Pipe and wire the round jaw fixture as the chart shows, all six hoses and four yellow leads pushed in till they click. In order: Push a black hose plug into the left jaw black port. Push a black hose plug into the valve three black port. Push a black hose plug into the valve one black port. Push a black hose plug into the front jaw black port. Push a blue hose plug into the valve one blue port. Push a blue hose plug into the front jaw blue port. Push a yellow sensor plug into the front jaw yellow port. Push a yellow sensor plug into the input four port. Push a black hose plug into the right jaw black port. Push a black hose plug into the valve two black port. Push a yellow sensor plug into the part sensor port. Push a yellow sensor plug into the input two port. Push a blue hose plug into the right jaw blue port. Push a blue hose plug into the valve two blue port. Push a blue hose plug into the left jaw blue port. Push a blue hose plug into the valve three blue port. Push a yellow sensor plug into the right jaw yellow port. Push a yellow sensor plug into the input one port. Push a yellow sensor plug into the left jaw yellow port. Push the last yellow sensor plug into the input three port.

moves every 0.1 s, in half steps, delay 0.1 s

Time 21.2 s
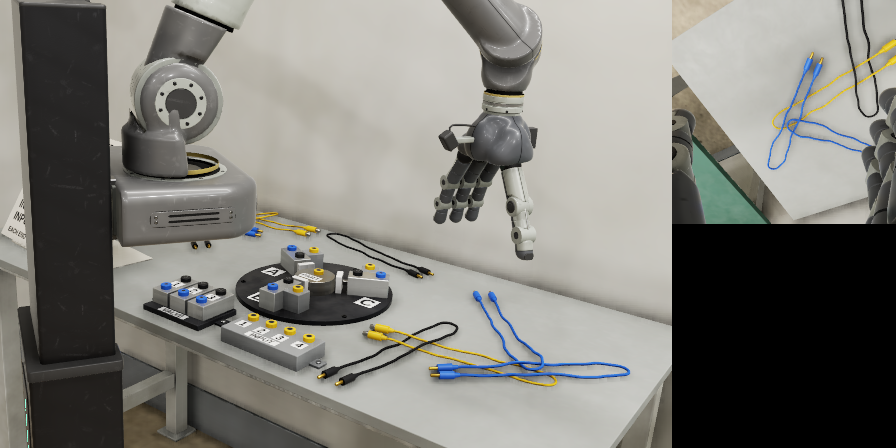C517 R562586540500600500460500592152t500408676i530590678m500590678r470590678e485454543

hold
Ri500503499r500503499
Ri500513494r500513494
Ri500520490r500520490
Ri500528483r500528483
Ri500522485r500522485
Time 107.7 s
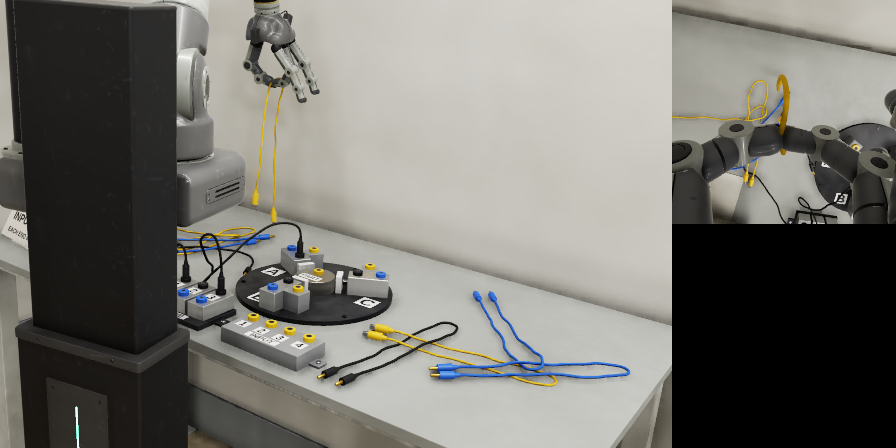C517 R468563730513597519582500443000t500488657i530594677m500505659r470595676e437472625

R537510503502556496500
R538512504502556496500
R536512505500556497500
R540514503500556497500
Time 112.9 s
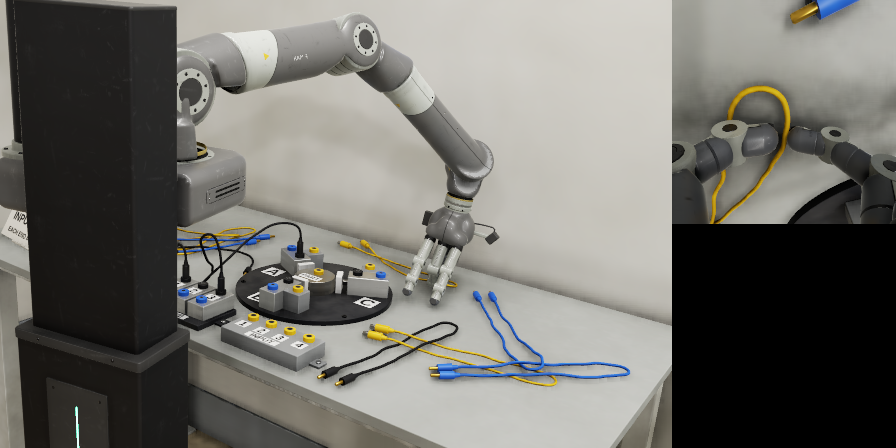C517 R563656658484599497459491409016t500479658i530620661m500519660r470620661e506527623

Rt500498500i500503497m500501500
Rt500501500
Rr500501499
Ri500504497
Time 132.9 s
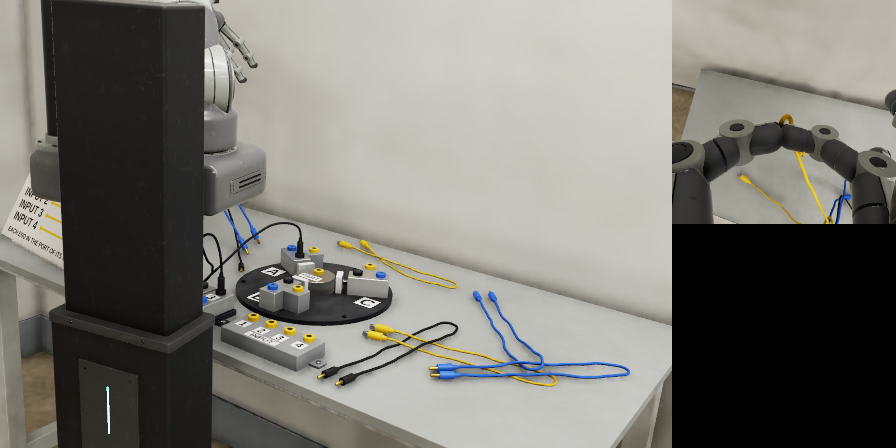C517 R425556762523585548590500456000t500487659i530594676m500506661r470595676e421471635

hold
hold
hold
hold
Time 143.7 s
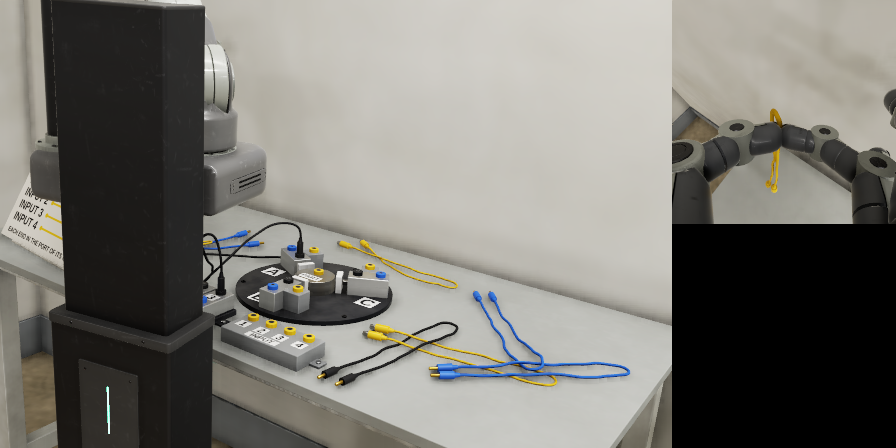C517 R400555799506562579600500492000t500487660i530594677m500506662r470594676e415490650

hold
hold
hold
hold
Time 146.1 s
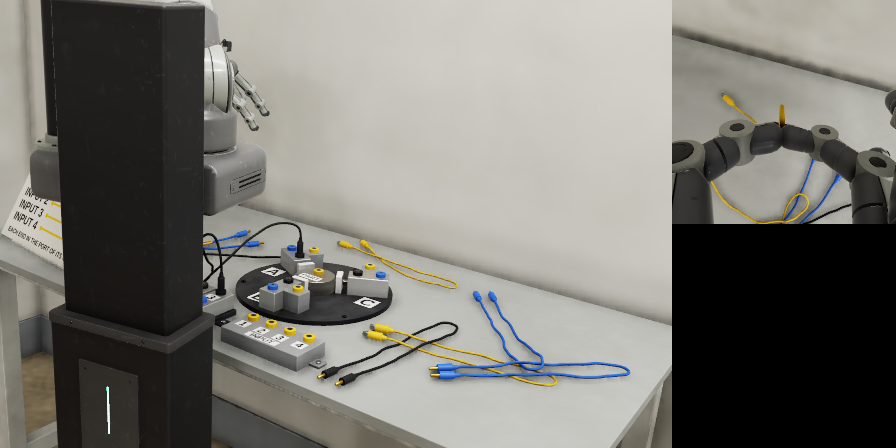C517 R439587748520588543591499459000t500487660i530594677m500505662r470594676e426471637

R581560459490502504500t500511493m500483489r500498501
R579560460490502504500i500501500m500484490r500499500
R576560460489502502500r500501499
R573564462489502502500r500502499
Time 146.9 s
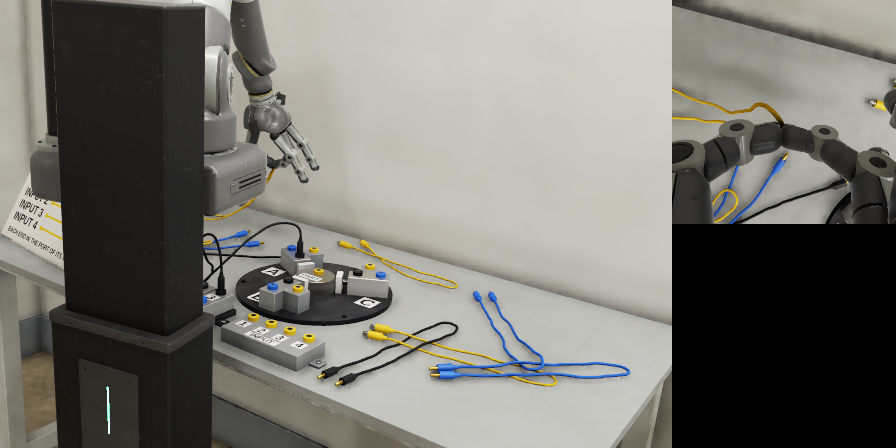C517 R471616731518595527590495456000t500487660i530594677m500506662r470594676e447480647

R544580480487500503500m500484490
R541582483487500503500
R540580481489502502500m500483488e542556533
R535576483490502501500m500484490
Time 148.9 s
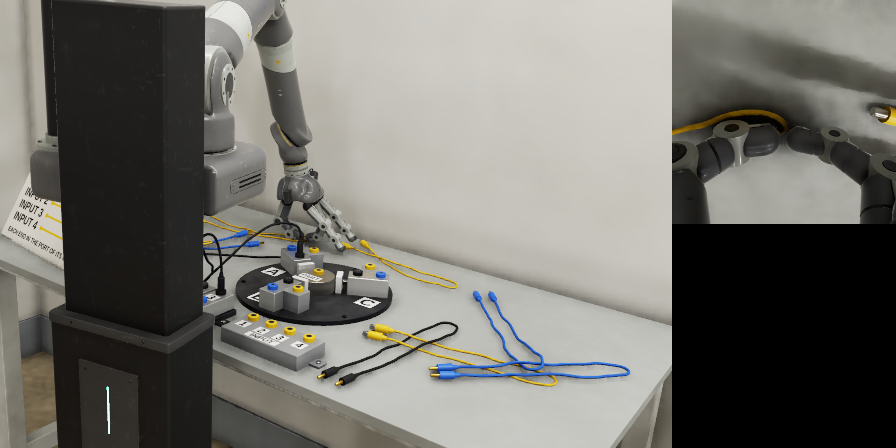C517 R489656722516598508589489456014t500481656i530619662m500518659r470620661e461508662

Rt500491502m500502501
Rm500499500
hold
Rt500496503
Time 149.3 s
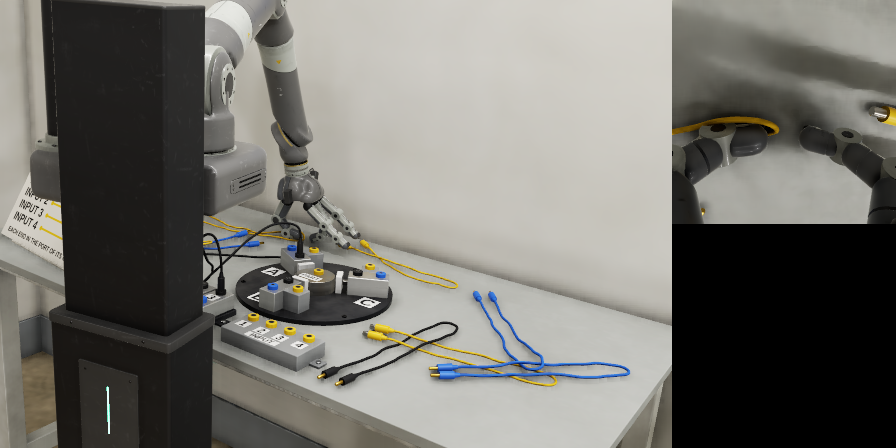C517 R489656722516598508589489456025t500474656i530624657m500522660r470624658e462508662

Rt500497503
Rt500498503
R497498500
R497476500500500500500t500499503
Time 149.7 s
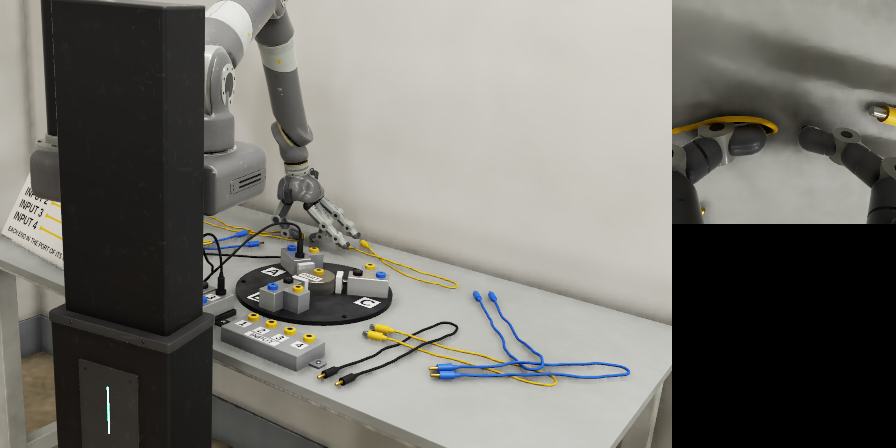C517 R489655722516598508589489456025t500473658i530624657m500522660r470624658e462507661

R494448500
R472426492500504500500t500503500
R445426482500508500500t500504499
R415458476502510499500t500503498
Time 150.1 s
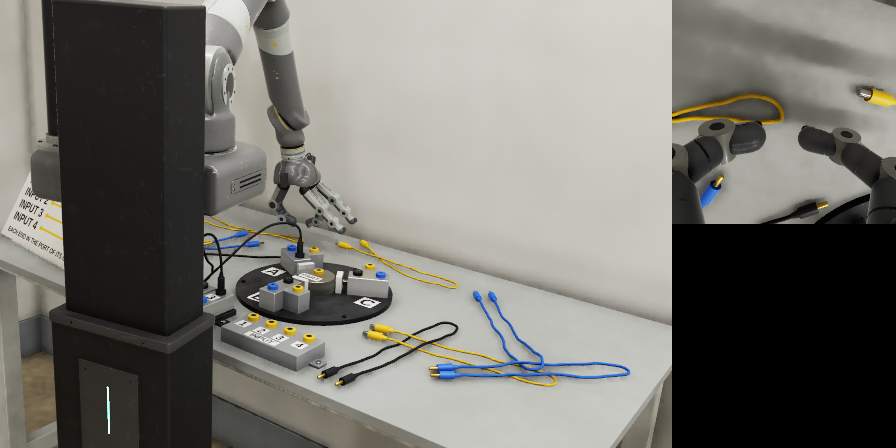C517 R483642720515598508588490454024t500474659i530625657m500522660r470624658e456495657

R396492469500512497500
R388504465497514497500t500501499e410486494
R388496465497516497500e413486488
R390486466493518498500
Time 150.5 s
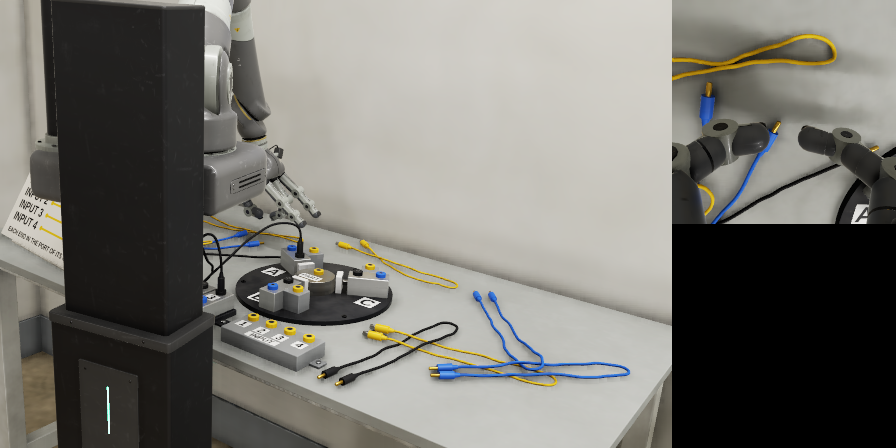C517 R459640713518598506582488445022t500476658i530625657m500522660r470624658e437490655

R391476470493518501500
R395470474497514508500
R404472478501510513500
R433498484502506511500
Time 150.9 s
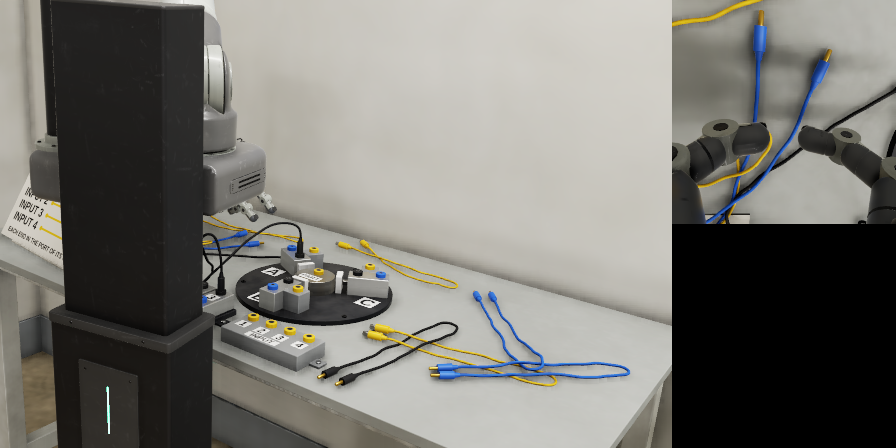C517 R436634707514599502576491436022t500476658i530625657m500522660r470624658e425485649

R461528492501504510500
R485528498
hold
R500498500501500502500
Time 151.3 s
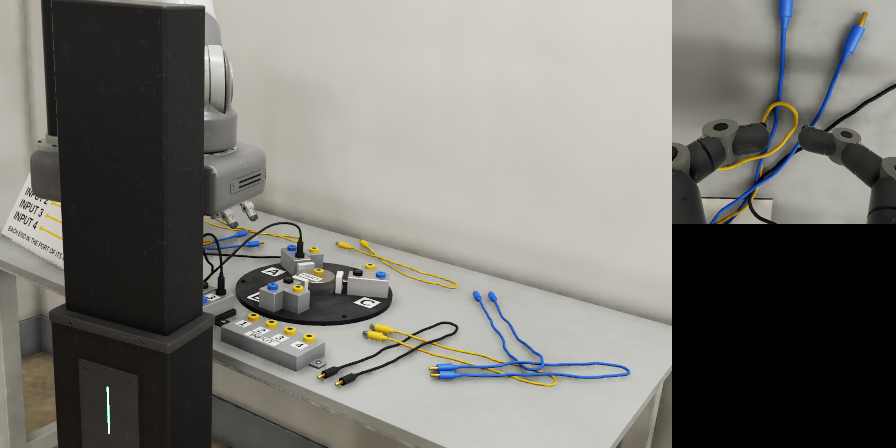C517 R431639706510599503575494434022t500476658i530625657m500522660r470624658e425487650

hold
hold
R505514496495488504500
R508526491490474506500t500502499i500498502m500496498r500499500
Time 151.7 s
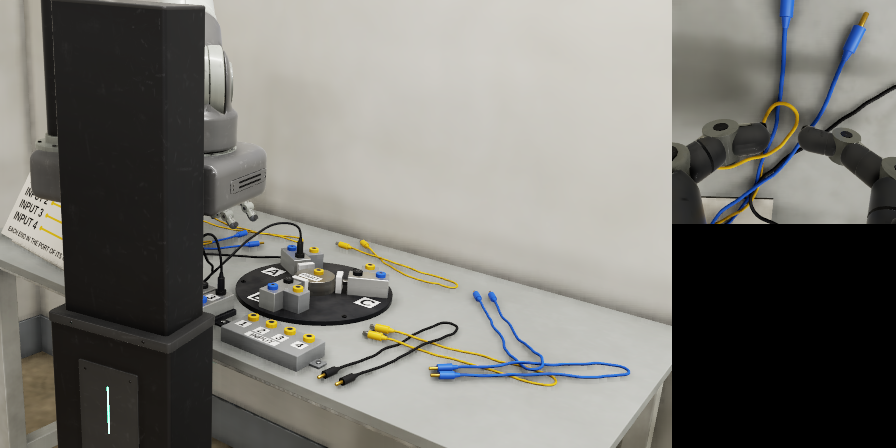C517 R431640706509600502578495437022t500476658i530625657m500522660r470624658e427487651

R512538487485462508500t500499500i500500501m500499500r500501499
R511544485482456507500t500502499i500498502m500496498r500500499
R509548486482460507500t500501500i500501499m500501501r500503497
R509548489484468506500r500505496e539548530
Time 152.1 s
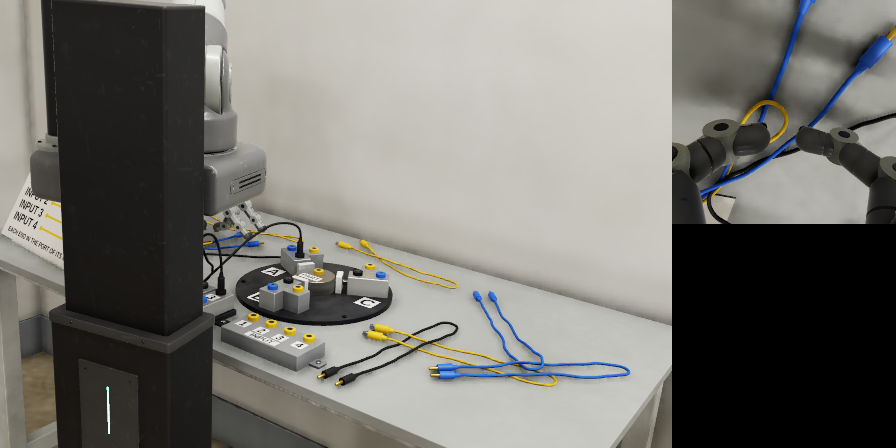C517 R433649703504600492593493464018t500477657i530623658m500519659r470620661e436496658

R505542493491482502500r500503497
R500532497498494501500t500504501m500497501r500504496
R499518498t500505500m500495500
hold
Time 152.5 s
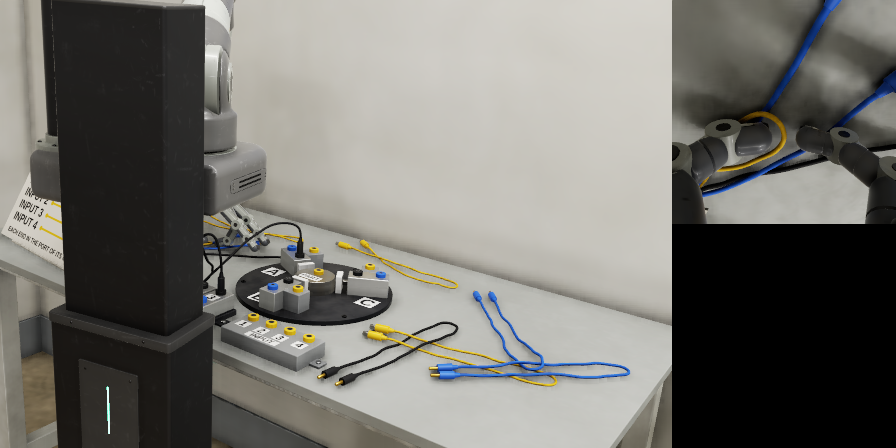C517 R433656702504599488596493473015t500480657i530625657m500518660r470624658e439502661

Rt500503501m500495500
Rt500503501m500495500
Rm500495500
Rt500503501m500495500
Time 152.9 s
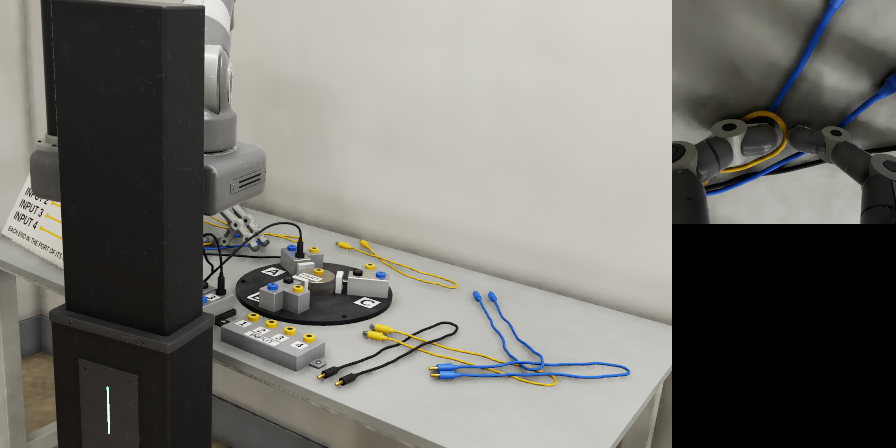C517 R433656702503599488596494473006t500483657i530625657m500512660r470624657e439502661

Rt500503501m500495500
Rt500504501m500495500
Rt500499500m500495499
Rm500494499
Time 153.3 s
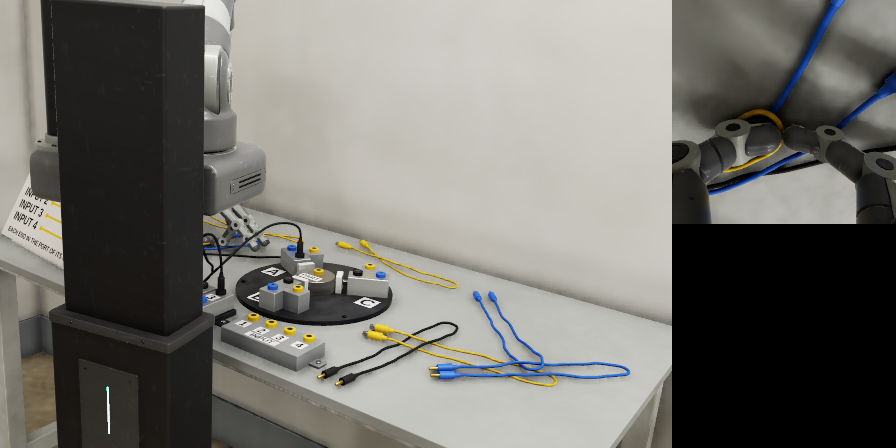C517 R433656702503599488596494472000t500485658i530625657m500509661r470624657e439502661

Rt500503499i500499501m500494497
Rt500510495i500495505m500485490r500495505
Rt500516491i500493506m500477483r500493506
Rt500518490i500493506m500475481r500493506
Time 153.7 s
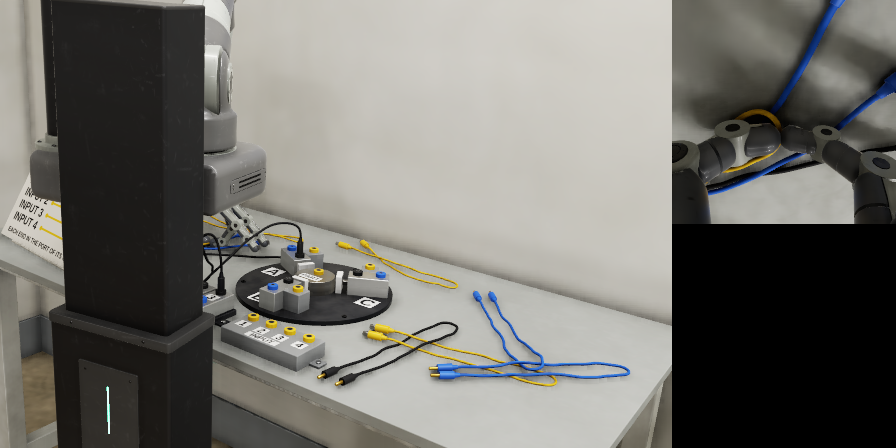C517 R433656702503599488596493472000t500487656i530621660m500505659r470621660e439502661

Ri500492506r500492506
Ri500492506m500477483r500492506
Ri500492506r500492506
Ri500492505m500476482r500492505
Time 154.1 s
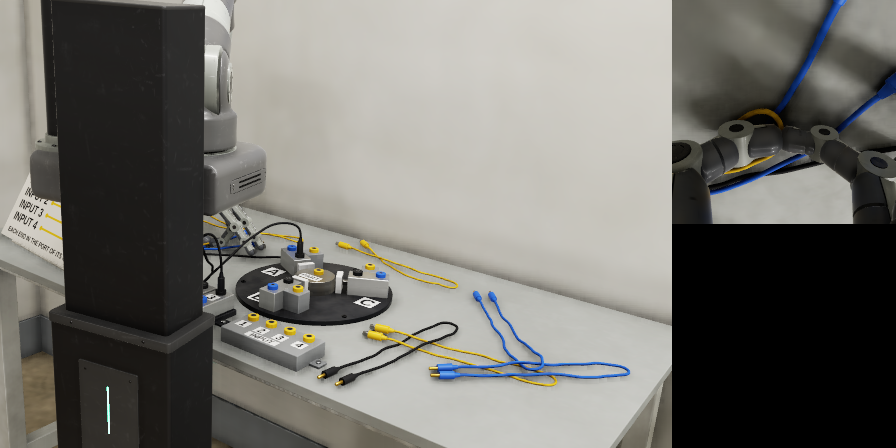C517 R433656702504599488596493472000t500488656i530612667m500505659r470612667e439502661

Ri500492505r500492505
R500498500i500492505r500493504
R497482500502500499500t500516491i500492505r500493504
R493462498504500499500i500493504r500494503
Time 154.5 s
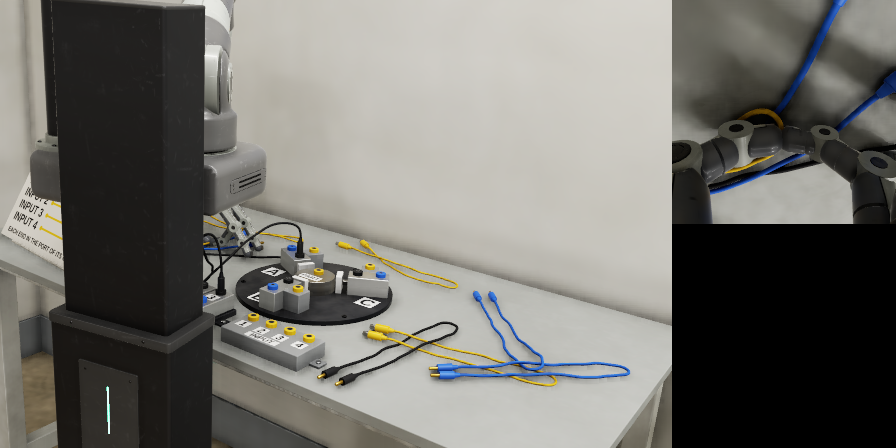C517 R433655702504599488596493472000t500488656i530604672m500505659r470603673e438501660

R492452499507500499500t500514492m500479485r500495503
R493456498506500498500i500497501m500478485r500496502
R496476498i500497501m500477484r500497501
R497494500t500515491i500497501m500477483
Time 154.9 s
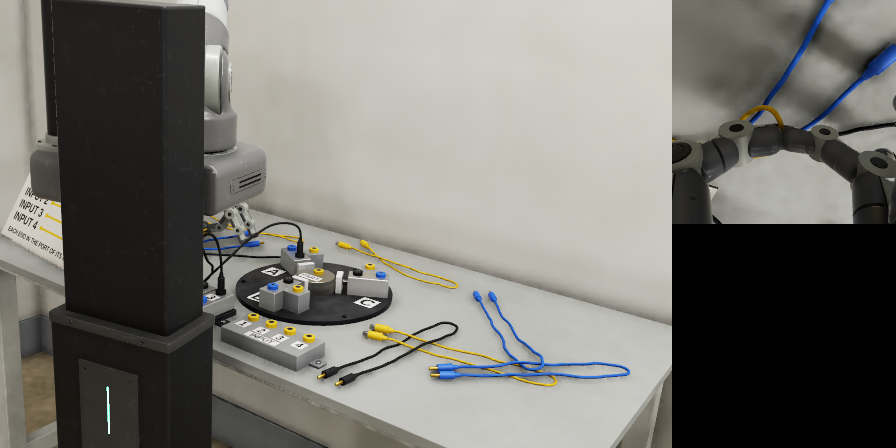C517 R432646702505600493596493472000t500488657i530599675m500505659r470597676e436493656

R500500500500500500500t500516490i500496502m500475481r500498500
Rr500498501
Ri500497501
hold
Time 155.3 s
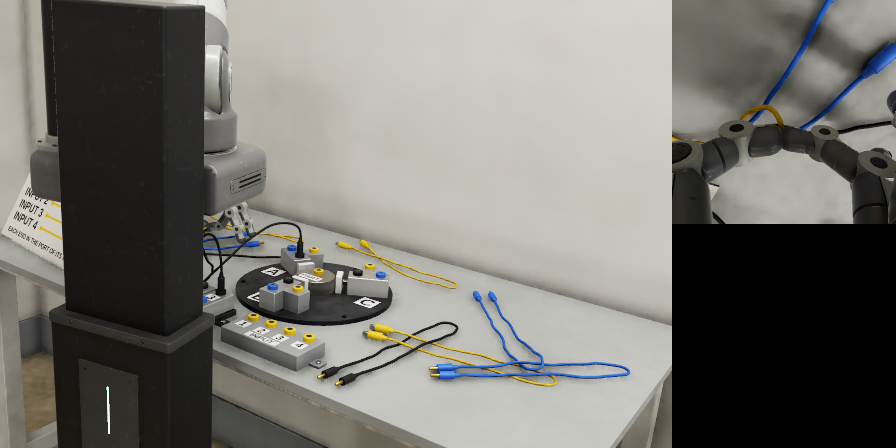C517 R432646702506600493596493472000t500488657i530595676m500505659r470595676e436493656

R500494500
R497468500503500500500
R493440501506500500500
R492422499506500500500
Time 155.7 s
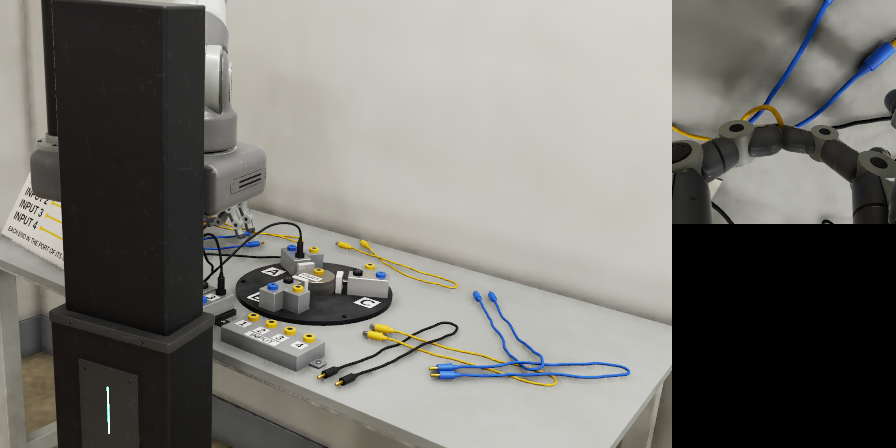C517 R431639702505600495596494472000t500488657i530594676m500505659r470595677e435487652

R490414498506498500500
R490412501506498500500e509438450
R490410501506500500500
R492412499504500502500
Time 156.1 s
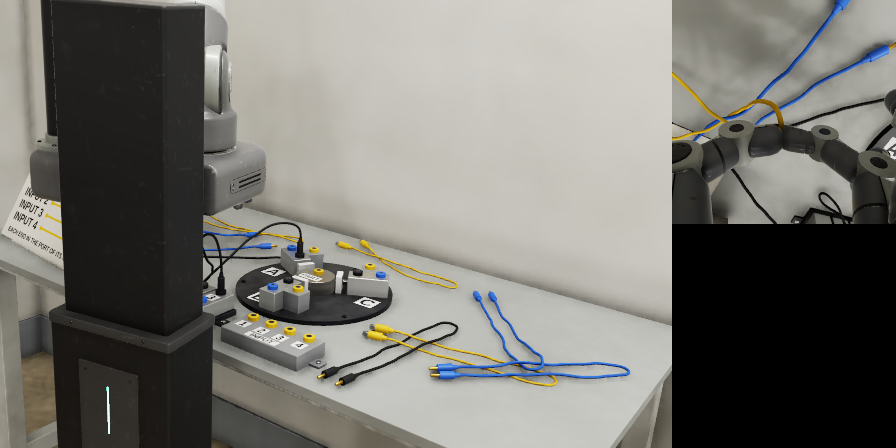C517 R429620702505600500596495472000t500488657i530594676m500505659r470595677e436473641

R491414502504500502500
R491414502503500500500
R491416502503500500500
R493416504503500500500
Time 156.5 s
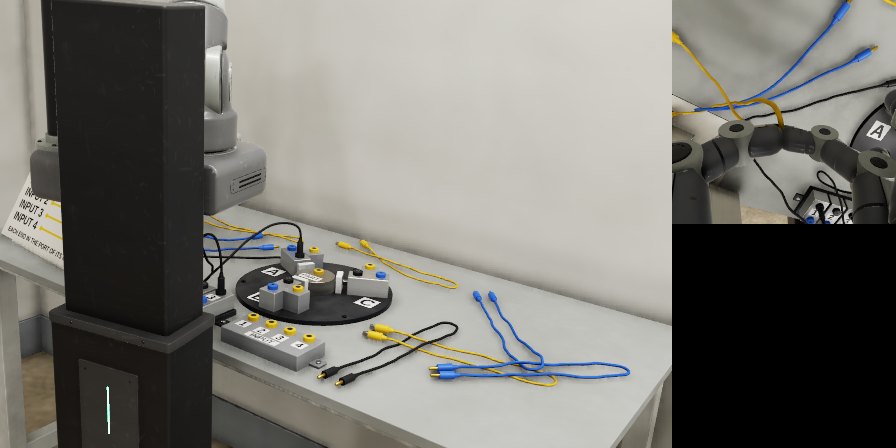C517 R427600702504600504596497472000t500488657i530594676m500505659r470595677e437463629

R493416504501500502500
R493416504501500502500
R493416504503500500500
R494416502503500500500
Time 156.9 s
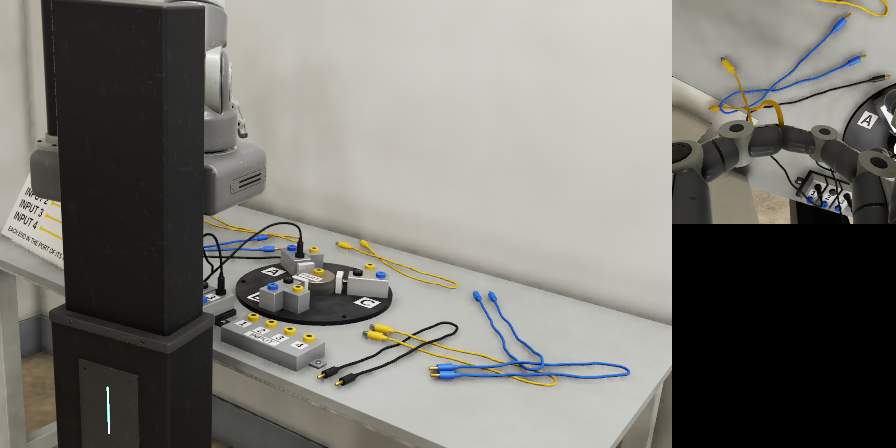C517 R425582703504600507596498472000t500488657i530594676m500505659r470595677e438457619

R494416502
R494416505501500502500
R494418505503500500500
R494422502503500500500
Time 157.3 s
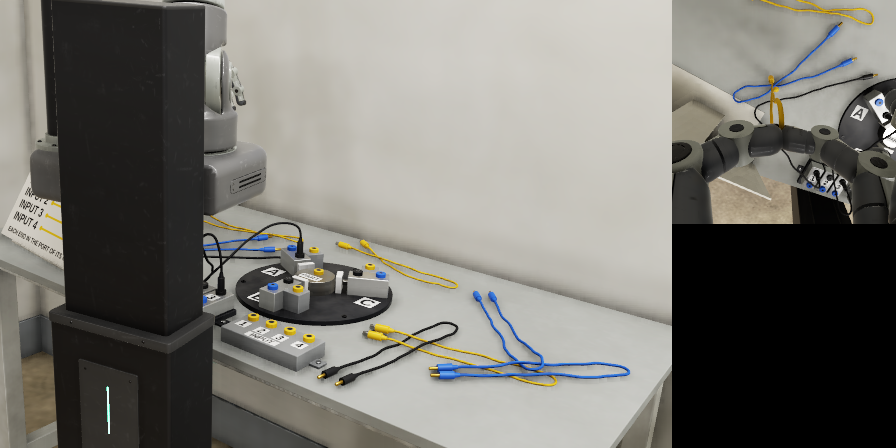C517 R424563704503600509596499472000t500488657i530594676m500505659r470595677e438452610

R494432502
R497460503
R498488501
hold
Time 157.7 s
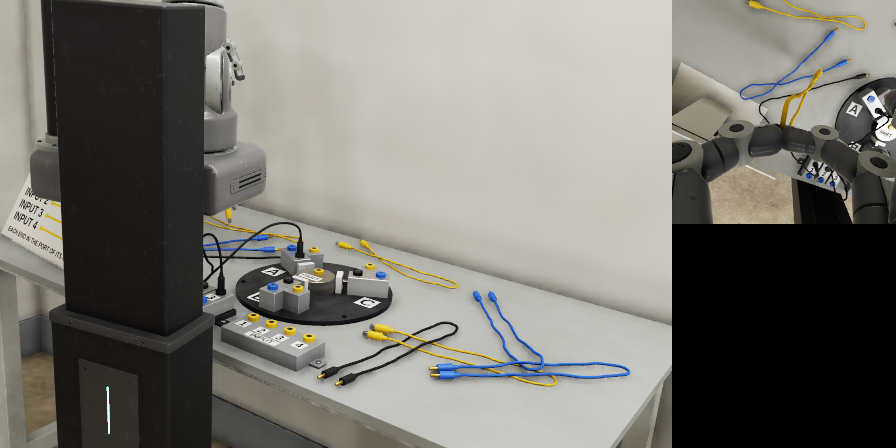C517 R423553704503599510596500472000t500488657i530594676m500505659r470595677e438451606

hold
hold
hold
hold
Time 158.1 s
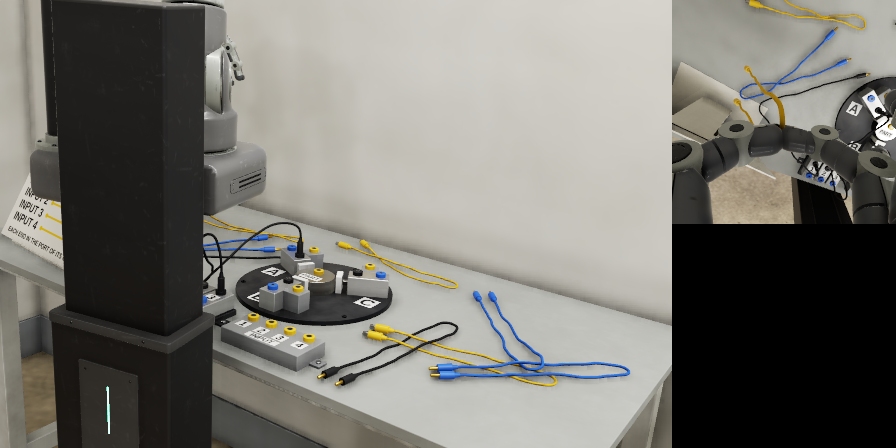C517 R423553704503599509596500472000t500488657i530594676m500505659r470595677e438451607

hold
hold
hold
hold
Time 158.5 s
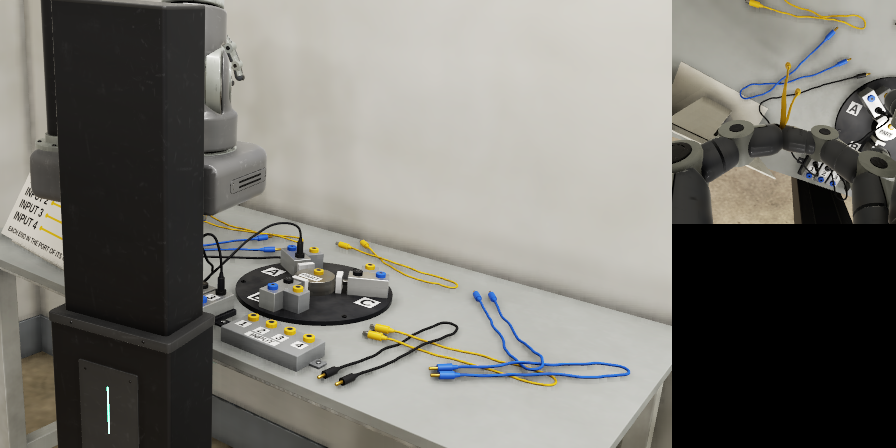C517 R423553704503600509596500472000t500488657i530594676m500505659r470595677e438451607

hold
hold
hold
hold
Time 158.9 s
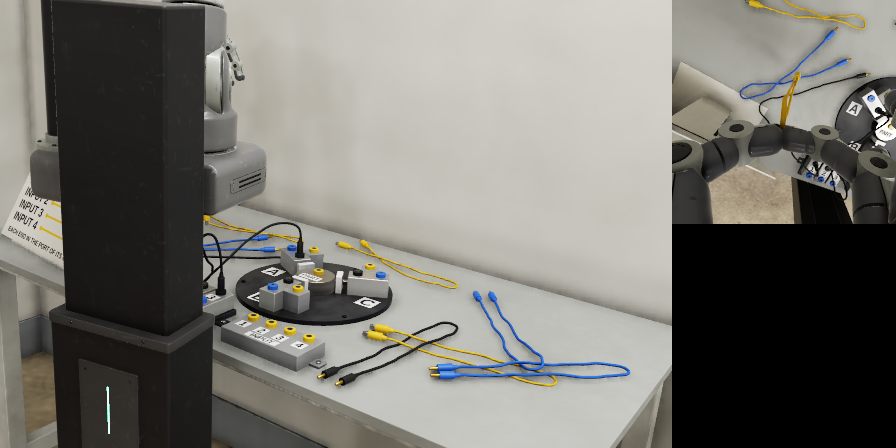C517 R423553704503600509596500472000t500488657i530594676m500505659r470595677e438451607

hold
hold
hold
hold
